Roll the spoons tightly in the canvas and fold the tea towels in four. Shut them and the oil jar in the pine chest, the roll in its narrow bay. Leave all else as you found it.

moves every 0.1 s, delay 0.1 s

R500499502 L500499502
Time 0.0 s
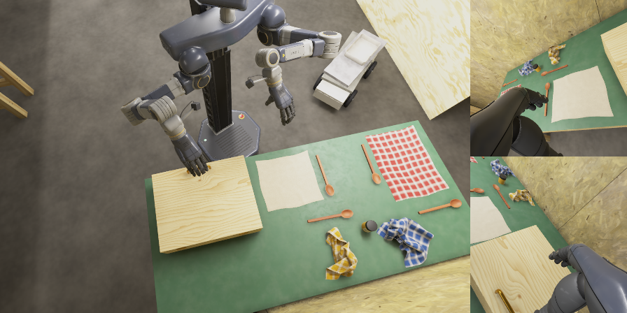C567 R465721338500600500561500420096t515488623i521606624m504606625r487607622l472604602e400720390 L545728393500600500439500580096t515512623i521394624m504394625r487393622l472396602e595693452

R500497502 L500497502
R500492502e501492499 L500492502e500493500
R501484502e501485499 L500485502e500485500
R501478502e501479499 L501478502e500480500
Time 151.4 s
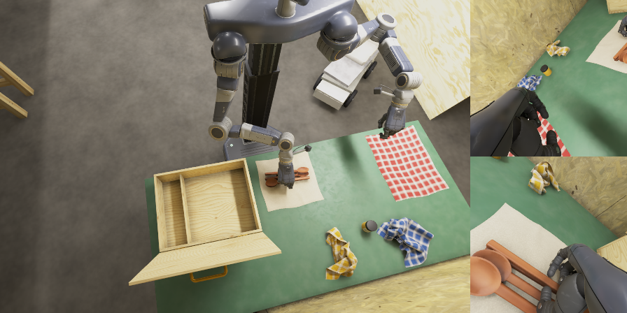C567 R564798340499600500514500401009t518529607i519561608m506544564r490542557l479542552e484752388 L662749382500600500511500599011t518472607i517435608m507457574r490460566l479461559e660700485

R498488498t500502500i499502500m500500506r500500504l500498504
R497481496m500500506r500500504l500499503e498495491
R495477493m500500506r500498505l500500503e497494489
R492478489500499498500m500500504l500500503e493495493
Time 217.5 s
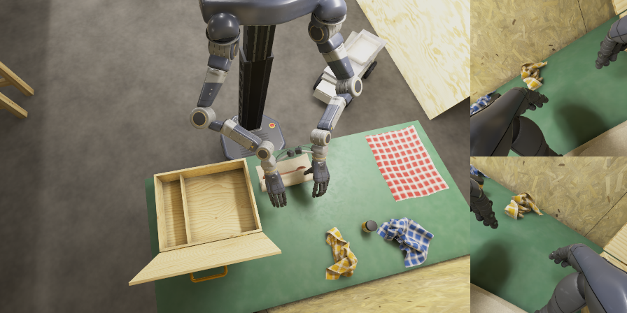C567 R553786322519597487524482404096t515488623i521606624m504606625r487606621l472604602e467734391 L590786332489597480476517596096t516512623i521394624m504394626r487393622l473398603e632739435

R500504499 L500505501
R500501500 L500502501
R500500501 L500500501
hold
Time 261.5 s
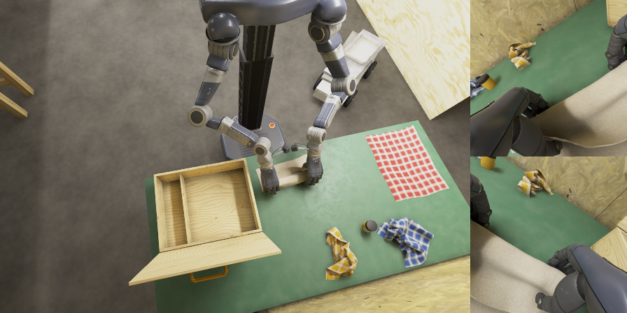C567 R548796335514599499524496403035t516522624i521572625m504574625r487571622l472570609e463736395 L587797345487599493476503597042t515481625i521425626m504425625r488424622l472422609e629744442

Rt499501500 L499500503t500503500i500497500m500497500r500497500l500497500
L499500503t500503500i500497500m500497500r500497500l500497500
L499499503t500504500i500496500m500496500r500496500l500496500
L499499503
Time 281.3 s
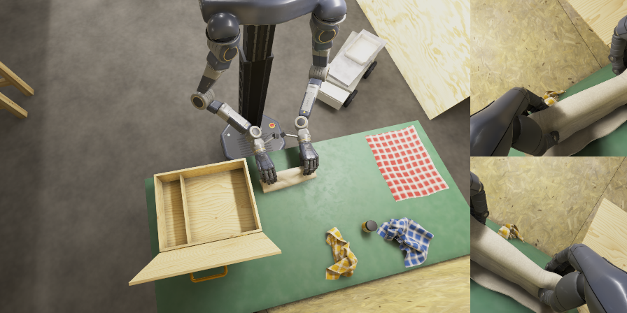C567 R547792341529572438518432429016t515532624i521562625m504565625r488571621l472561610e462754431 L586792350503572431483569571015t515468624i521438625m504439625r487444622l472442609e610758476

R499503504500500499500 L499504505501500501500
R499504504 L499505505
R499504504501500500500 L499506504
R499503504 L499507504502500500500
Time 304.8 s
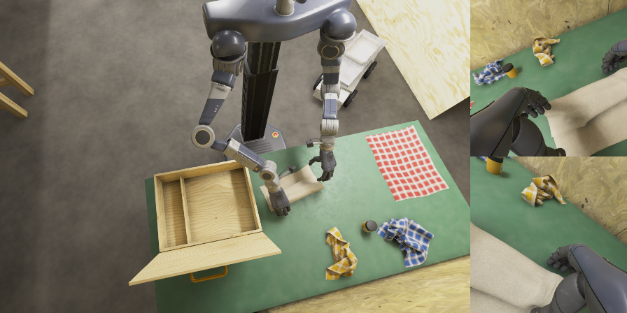C567 R557797314512599507540502409076t515501624i521592625m504592625r487593621l472594607e470721362 L596782346477597494458496591068t515495624i521412625m504412625r487412622l473410609e619757446

L503494486502502497500e536480469
L502492485502501497500e530478469
L501490485501501497500e524477469
L500488485500501497500e520477471
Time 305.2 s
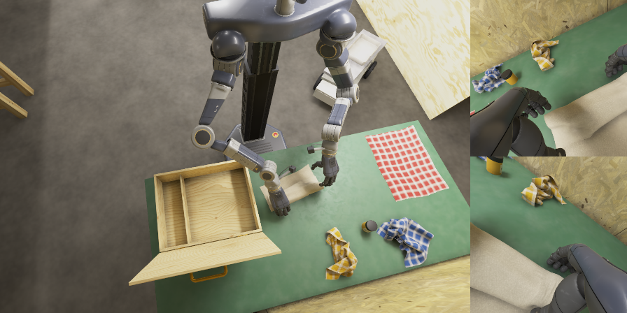C567 R557797314512599507540502409076t515501624i521592625m504592625r487593621l472594607e470721362 L598779339481598498460495591068t515495624i521412625m504412625r487412622l473410609e635749433

L499487485499500497500e516478472
L499487486e512479474
L498487488499500498500e509481478
L498488489e506484481
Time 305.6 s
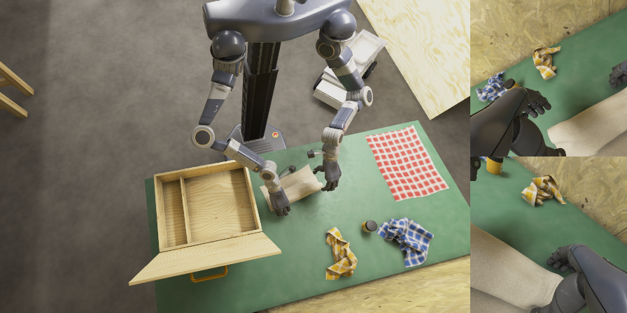C567 R557797314512599507540502409076t515501624i521592625m504592625r487593621l472594607e470721362 L598774333485599497460497592068t515495624i521412625m504412625r487412622l473410609e642739421

L498490492499500499500e504487485
L499492494e502490489
L499495497e501493493
L499497499
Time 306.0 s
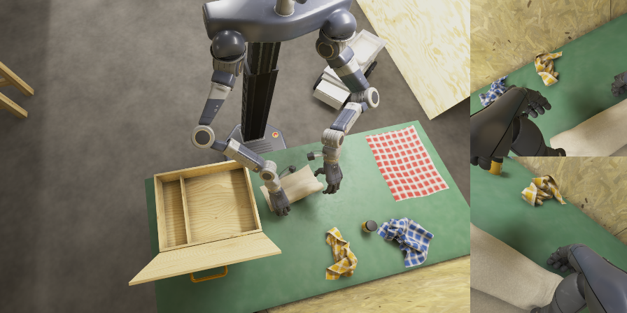C567 R557797314512599507540502409076t515501624i521592625m504592625r487593621l472594607e470721362 L597770329486599496460498592068t515495624i521412625m504412625r487412622l473410609e645733414

hold
hold
L500500502t500501500i500499500m500499500r500499500l500499500
L498504502t500509500i500491500m500491500r500491500l500492497
L497509503
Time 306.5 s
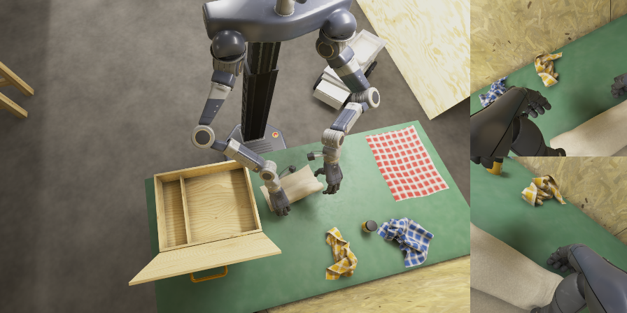C567 R557797314512599507540502409076t515501624i521592625m504592625r487593621l472594607e470721362 L597770329486599496460498592068t515495624i521412625m504412625r487411622l473409609e645733414

L495514505500499499500
L494518506
L493520505
L493520505
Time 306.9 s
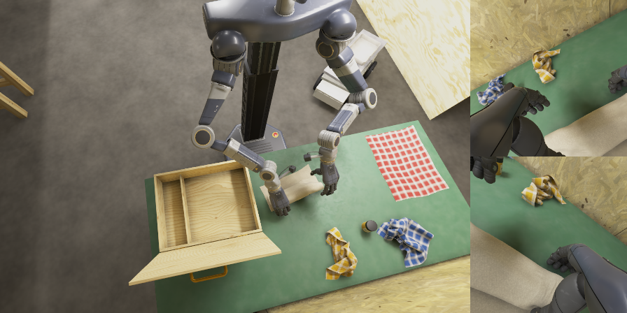C567 R557797314512599507540502409076t515501624i521592625m504592625r487593621l472594607e470721362 L595777330487599496459498591086t515504624i521403625m504403625r487403622l473403606e642737416

L493520506e496506504
L494520505
L495521504
L495521504
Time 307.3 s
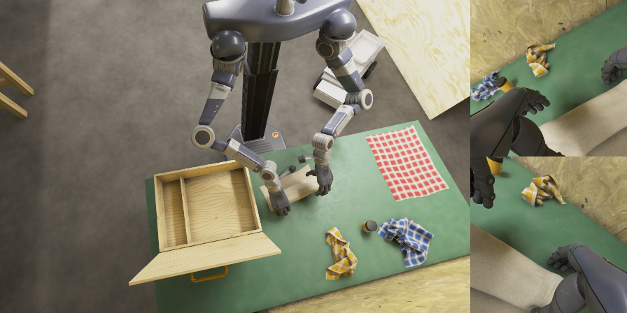C567 R557797314512599507540502409076t515501624i521592625m504592625r487593621l472594607e470721362 L592785332487599496459498591086t515504624i521403625m504403625r487403622l473403606e640739418

L497521503
L499520502
L500516502e498503501
L500511502e499501500
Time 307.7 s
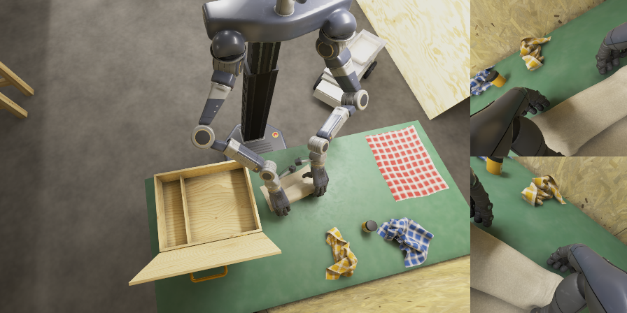C567 R557797314512599507540502409076t515501624i521592625m504592625r487593621l472594607e470721362 L591794333487599496459498591086t515504624i521403625m504403625r487403622l473403606e637742420

L500505501e499500499
L500502501
L500500501
hold
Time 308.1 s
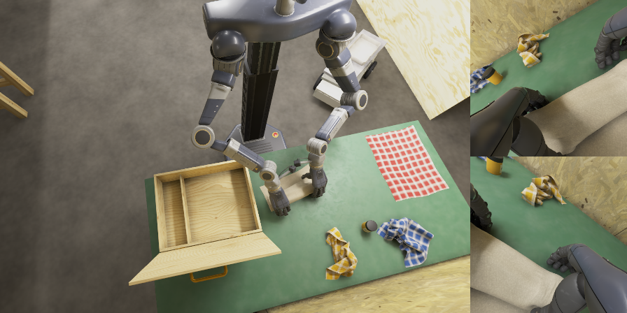C567 R557797314512599507540502409076t515501624i521592625m504592625r487593621l472594607e470721362 L591797333487599496459498591086t515504624i521403625m504403625r487403622l473403606e637743421

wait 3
L499499500
hold
L500499501
hold
hold
Rt500503500i500498500m500499500r500493500l500494502 L500499500t500497500i500502500m500501500r500502500l500501500
R500499500t500507500i500495500m500498500 Lt500493501i500504501m500503500r500504500l500502501
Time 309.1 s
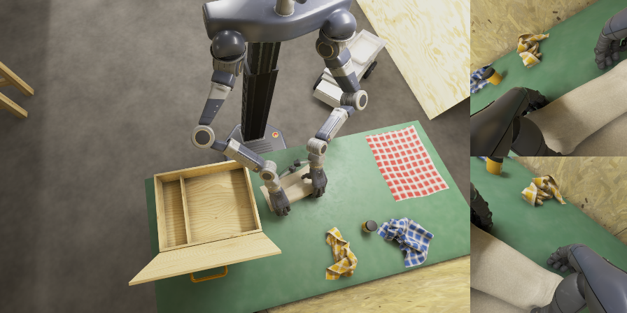C567 R557797314512599507540502409076t515501624i521592625m504592625r487593621l472594607e470721362 L591797333487599496459498591086t515504624i521403625m504403625r487403622l473403606e637743420

Rt500501500i500499500m500499500r500496500l500496501 L501499499t500499500i500501500m500501500
Rt500506500i500496500m500497500r500497500l500497500 L501499499t500495500i500503500m500503500r500506500l499503501
R500499500t500501500i500499500m500497500r500502500l500501500 L501499499t500499499m500504500r500502500l499501501
Rt500504500i500497500m500499500r500498500l500498500 L501499499t500498500i500501500m500502500r500504500l500503501
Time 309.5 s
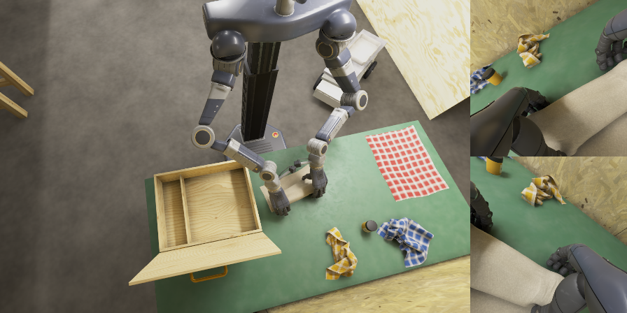C567 R557797313512599507540502409070t515504624i521589625m504591625r487587621l473588609e470721362 L591797332487599496459498591079t515500625i521406626m504405625r487407622l473406607e637742420

R501499500t500501500m500497500r500501500l500501500 Lt500493500i500504500m500504500r500504500l500504501
Rt500504500i500497500m500499500r500495500l500496500 L500500499t500496500i500505500m500505500r500503500l500502501
Rt500502500m500497500r500499500l500499500 L501500499
R500500500t501504500i500498500m500499500r500496500l500496500 L501499499t500497500m500502500r500504500l500501499
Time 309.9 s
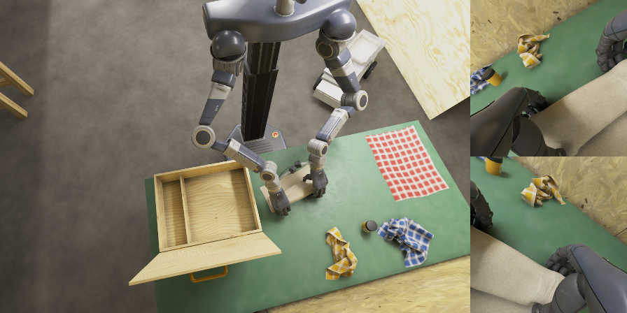C567 R557797313512599507540502409064t515507624i521586625m504587625r487586621l473588609e470721361 L591797331487599496459498591068t515493625i521411625m504410625r487412622l473413610e637742419

Rt501508500i500495500m500497500r500497500l500497500 Lt501490500i500504500m500503500r500505500l500504500
R501499500t501500500i500499500m500499500 L501500500i500505500l500504500
Rt500504500i500497500m500498500r500496500l500497500 L501500499t500501500i500501500m500501500l499500499
Rt500501500i500498500m500497500r500499500l500499500 L501499499t500497500i500504500m500503500r500505500l499501498
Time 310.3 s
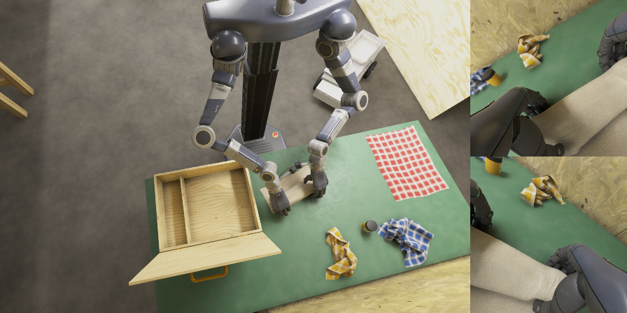C567 R557797313512599507540502408057t515512624i521582625m504585625r487581621l473583609e471720361 L592797330487599496459498591055t516485625i521416625m504414625r487417622l474418611e637742419

R500499500m500495500 L500499499t500491499i500506500m500505500l499501498
Rt500503500i500497500m500495500r500499500l500499500 L501499499t500485498i500509500m500506500
Rt500501500i500499500m500500501r500497500l500497500 Lt500487498i500508500m500506500r500504500l500502499
Rt500507499i500496500m500499500r500496500l500496500 L501499500t499508500i500499500m500501500r500499500l500498500
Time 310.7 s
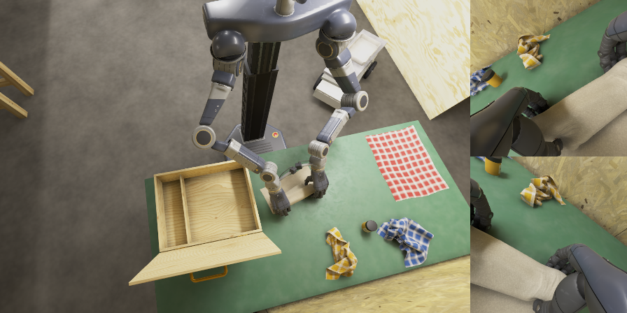C567 R558797312512599507540502409051t515514624i521579625m504580625r487580621l473581609e471720361 L592797329487599496459498591042t515477624i521422626m504420625r487421622l473420609e637741418

Rt500512499i500494500m500498500r500496500l500496500 Lt500512501
Rt501515498i500492499m500496499 Lt500513501m500499500
Ri500494499m500496499r500496500l500497500 Lt500504500l500499500
Rt500507499i500496500m500496500r500494500l500496500 Lt500499500
